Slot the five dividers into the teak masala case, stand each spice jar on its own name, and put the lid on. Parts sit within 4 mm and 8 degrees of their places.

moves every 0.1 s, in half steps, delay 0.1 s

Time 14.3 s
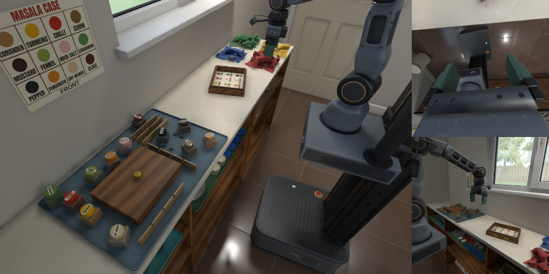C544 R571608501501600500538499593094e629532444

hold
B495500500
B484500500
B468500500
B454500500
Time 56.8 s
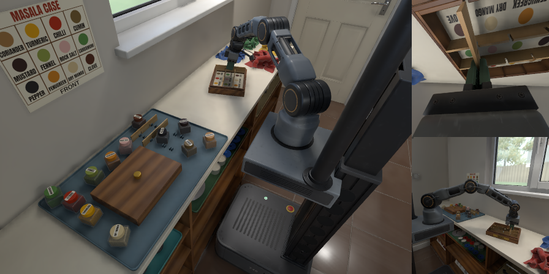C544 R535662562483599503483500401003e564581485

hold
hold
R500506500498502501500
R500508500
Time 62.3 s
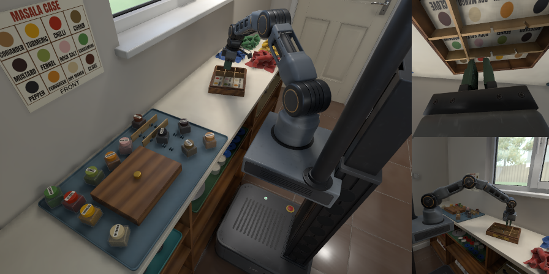C544 R529657553483599501493500400014e562571479

R421488387500464500500
R422490385500464500500
R422494385498462499500
R420496385498462499500
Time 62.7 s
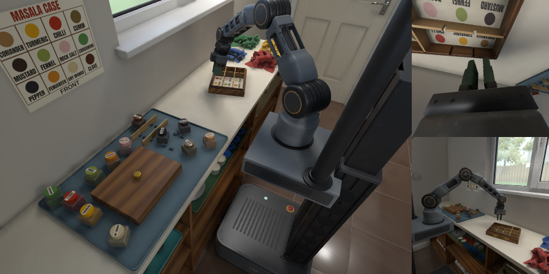C544 R511654527484599497521501402014e554558465

R419496386498464499500
R419498386499464502500
R420498385499462502500
R420500385498462499500
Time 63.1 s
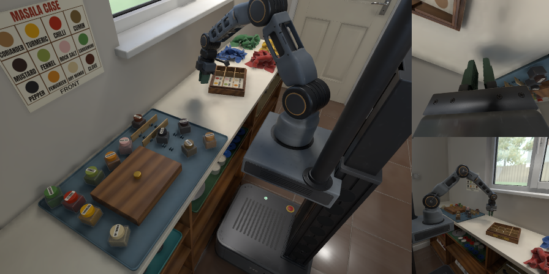C544 R495653503485599493547500412014e546553454

R422500385498462499500
R421502387498464499500
R421504387499464502500
R419508386499464502500
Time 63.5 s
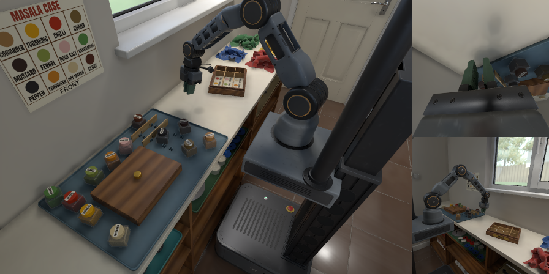C544 R480653482488599489566500425014e540553447

R421510387500464500500
R426512392498466499500
R438514410498474501500
R449516428499482502500
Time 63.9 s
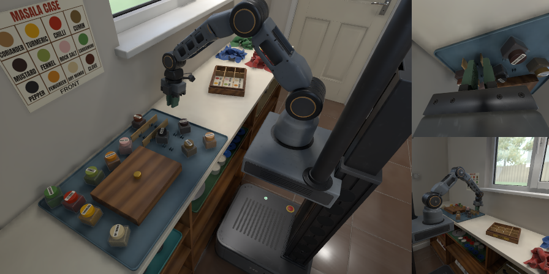C544 R464655459491599486583500444014e531556438

R467514454500490500500
R480512474
hold
R499502498499500502500
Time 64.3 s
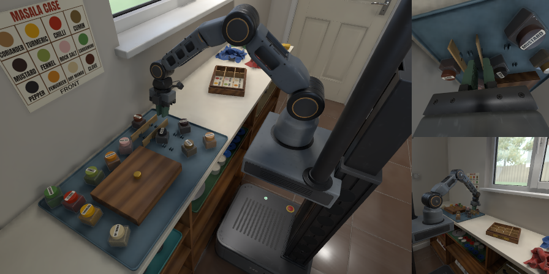C544 R456658448493599486588500452014e526560434

hold
hold
R499508502
R500518500
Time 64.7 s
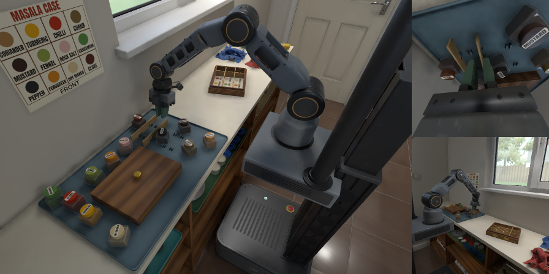C544 R456658448492599485588500452014e526560434

R502530501
R502540501
R502546501
R500544500
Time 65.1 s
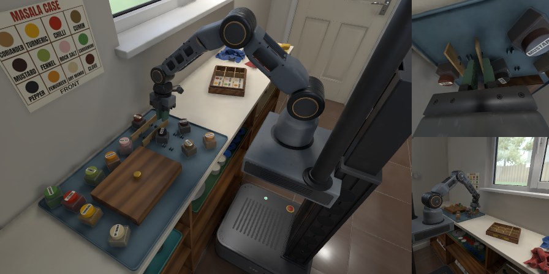C544 R456664448492599485588500452014e524562434

R500534500
R500520500
R500510500
R500504500500500500486
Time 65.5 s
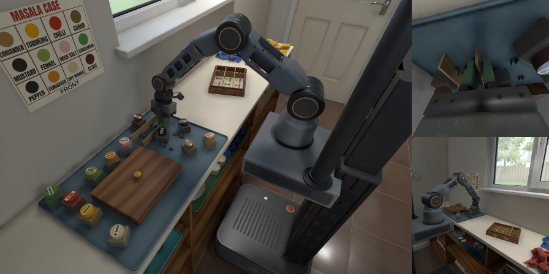C544 R456671448492599485588500452014e521566435

hold
hold
hold
hold
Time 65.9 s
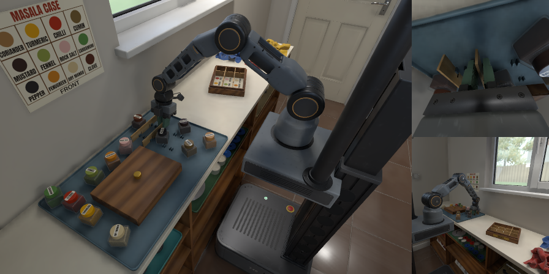C544 R456672448492599485588500452014e521567435

hold
R500498500
R500490500
R500478500
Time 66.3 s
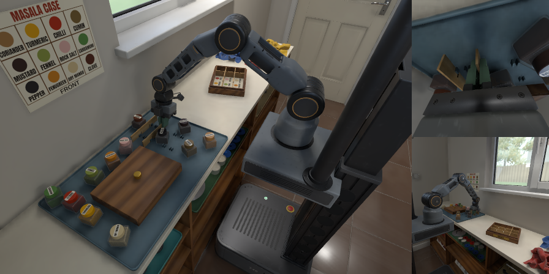C544 R456672448492599485588500452003e521566435

R500458500
R503444503
R513434512500506500500
R528436526500512500500
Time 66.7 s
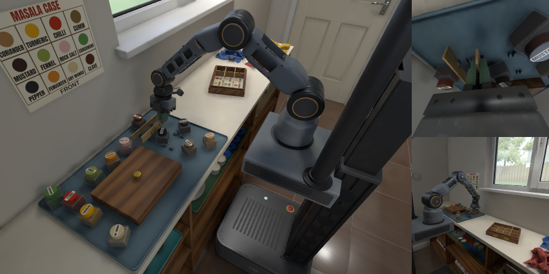C544 R457662448492599486588500452003e526560434

R549448549500522500500
R569464567498530499500
R585478582498536499500
R595486591500540500500
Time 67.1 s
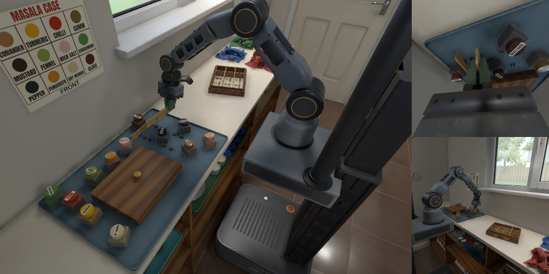C544 R468652459489598487578500437003e537551438

R600492596501544498500
R600496596501544498500
R600500596501544498500
R600500596500544500500
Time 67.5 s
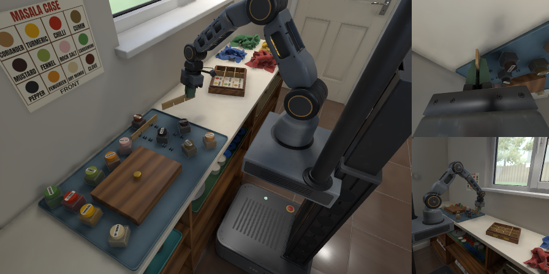C544 R486651476486598490558500419003e546547443

R602500597500544500500
R602502597501544498500
R602504597501544498500
R600508598502542499500
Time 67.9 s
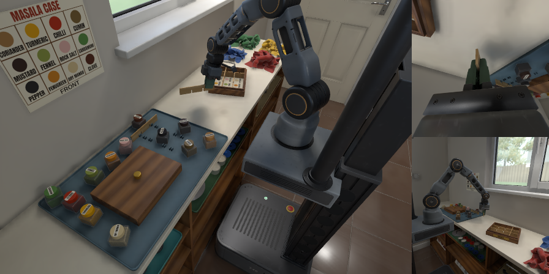C544 R508651496483598494529499404003e556545449

R600510598502542499500
R598514596501542498500
R594518588500536500500
R584524579500530500500
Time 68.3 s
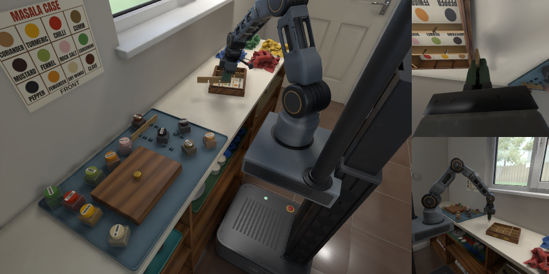C544 R531653518483598500496499400003e566548460

R565528564501520498500
R549528549502510499500
R531522531
R517514519
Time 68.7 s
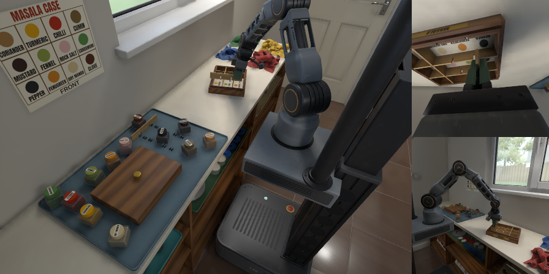C544 R543658529483599502484500401003e569552466

R508508508500500500500
hold
hold
hold
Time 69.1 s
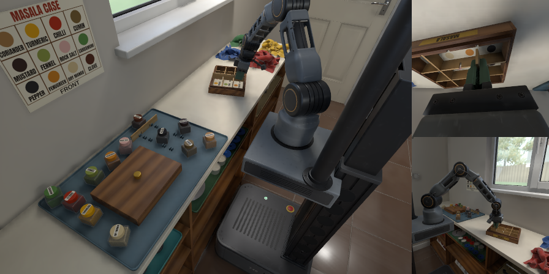C544 R545660531483598503483500401003e570554469

R499506502
R499512502
R499512502
R500508500
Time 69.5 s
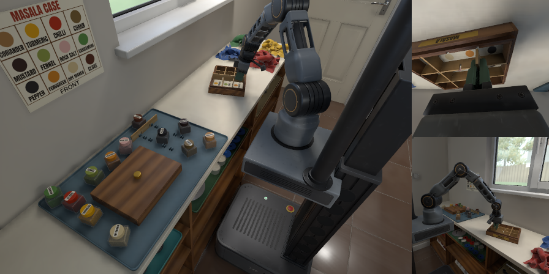C544 R545661532483598503483500401003e570555469

R501506498
hold
R499506496498500499500
hold
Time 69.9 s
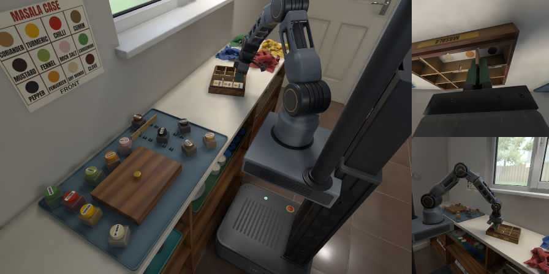C544 R545662532483599503483500401003e570555470

hold
R501508498
hold
R500510500
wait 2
R501504498
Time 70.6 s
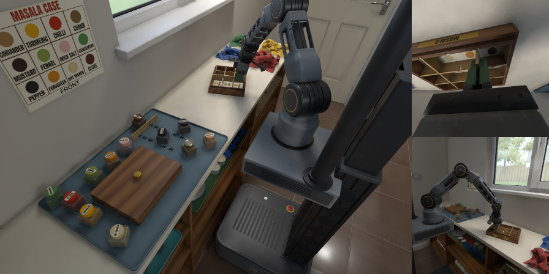C544 R545662532484599503483500401003e569556470

R499498496500502500500
R499496496
hold
R500500500
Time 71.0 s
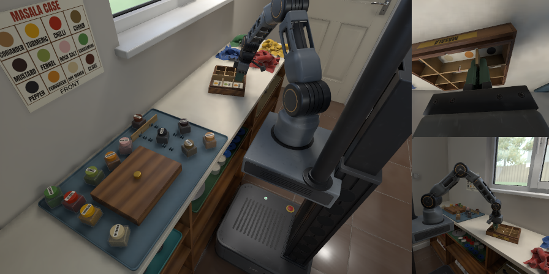C544 R545662531484599503482500402003e569555469

R500506500
R500506500
R499504502
R501504504
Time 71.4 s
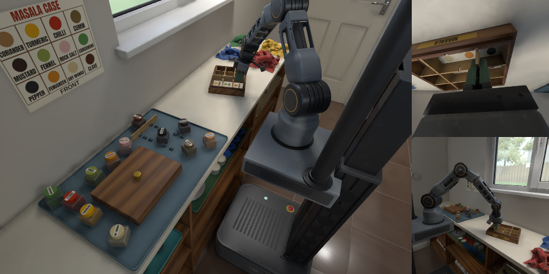C544 R545662531484599503482500402003e569555469

R501506504
R499506502
R501502498
R499502498
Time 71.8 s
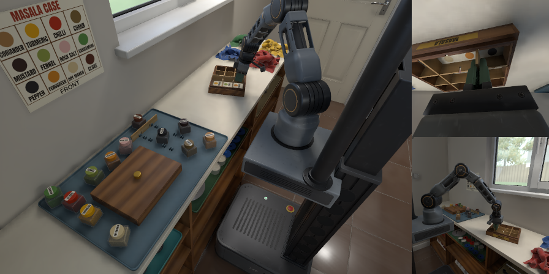C544 R545663531484599502483500401003e569556470

R499504498
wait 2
R500500500
hold
R500502500
R500508500
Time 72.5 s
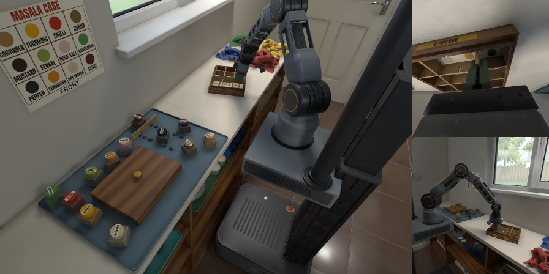C544 R545663531484599503482500402003e569556470

R500514500
R500516500
R500514500
R500512500
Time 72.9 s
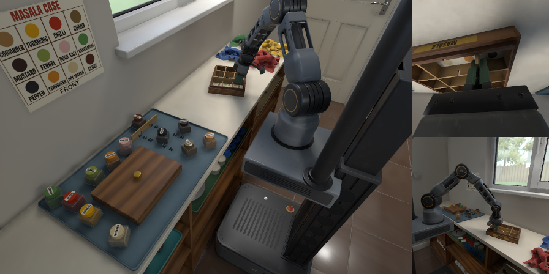C544 R545666531484599503482500402003e569557471

R500510500
hold
hold
hold
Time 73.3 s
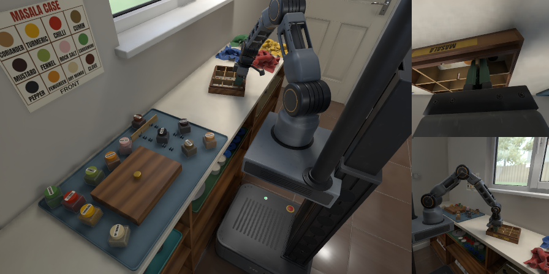C544 R545668531484599503482500402003e569558472

R500508500
R502516501
R501516502
R500512500500500500511
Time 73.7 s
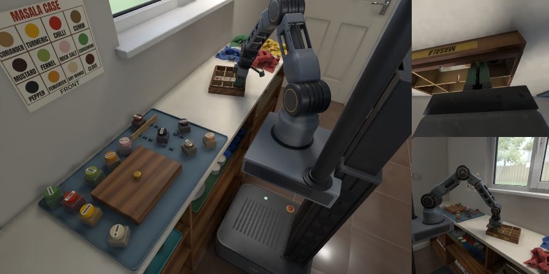C544 R545670531484599503483500402003e569559473

R500508500
hold
hold
hold
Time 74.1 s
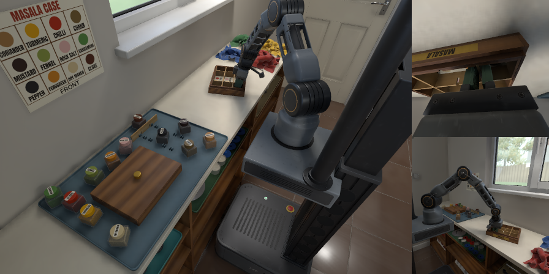C544 R545671531484599503483500402014e568560474

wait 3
R500492500
R500484500
R500470500
R499460498
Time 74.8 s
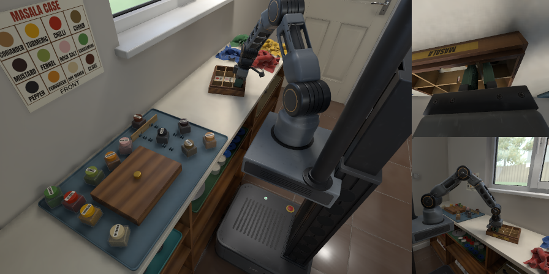C544 R545669531484599503483500402014e569558472

R492452490500498500500
R486452477500496500500
R469458456500494500500
R453470431500490500500
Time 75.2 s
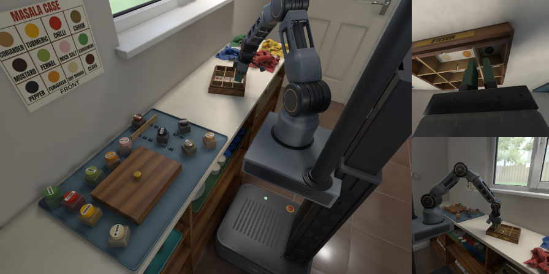C544 R543659528484599503484500401014e568552465

R436480408500486500500
R426488392498482501500
R419492388498478501500
R414496389500472500500
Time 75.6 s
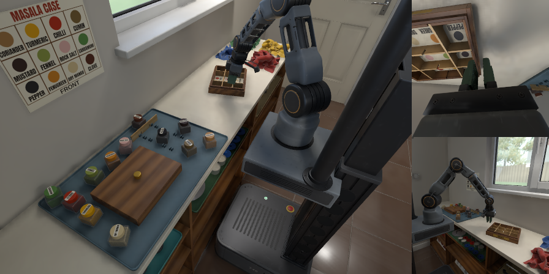C544 R532655512483599501493500400014e565546457

R409500394500464500500
R403502399498456499500
R398506403498448501500
R396508405499442502500
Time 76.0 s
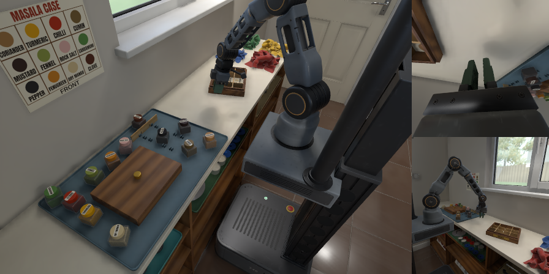C544 R510655487484599496523500403014e555543445

R394508404499440502500
R393508406499442502500
R392508410498444499500
R390508411498448499500
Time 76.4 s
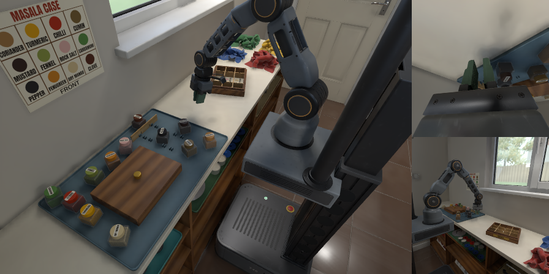C544 R489657467487599490560500420014e543547440

R386506417499458502500
R383504422499468502500
R379502427499476502500
R376502431499482502500
